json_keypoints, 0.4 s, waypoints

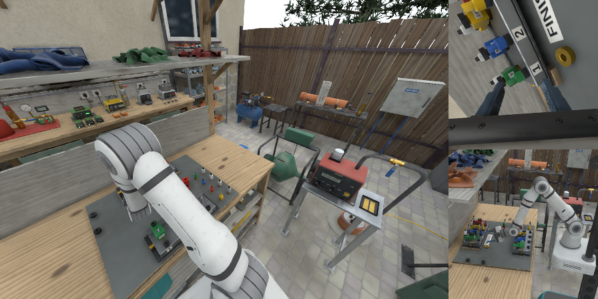R 661 175 110, 91 7 -42, -42 31 -85, 60. Base. Camera -6 98 728, 65 -49 -58, -60 -80 0
{"arm": {"points": [551.8, 166.5, 160.1, 677.2, 163.2, 144.2, 643.9, 187.8, 76.2]}, "base": [0.0, 0.0, 0.000]}

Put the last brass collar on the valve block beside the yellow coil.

{"arm": {"points": [576.2, 152.8, 188.6, 683.3, 181.9, 130.9, 635.6, 172.7, 80.3]}, "base": [0.2, 0.0, 0.000]}
